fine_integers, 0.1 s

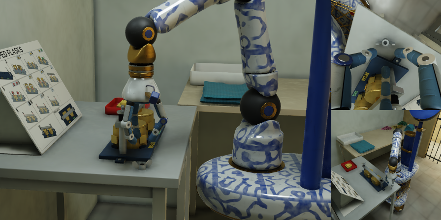R 368 206 84, 0 -1 -100, 100 -5 0, 38, tips 0 -27 146, 23 13 146, -24 13 147. Base. Camera 222 1305 420, 8 -97 -24, -100 -8 2
36829,20553,8406,22769,21551,-68,3784,0,-2707,14630,2314,1322,14622,-2358,1322,14663,0,0,0

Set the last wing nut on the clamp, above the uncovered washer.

36387,20986,5382,22778,21590,21,3821,0,-2727,14637,2329,1311,14610,-2303,1351,14608,0,-5,-1
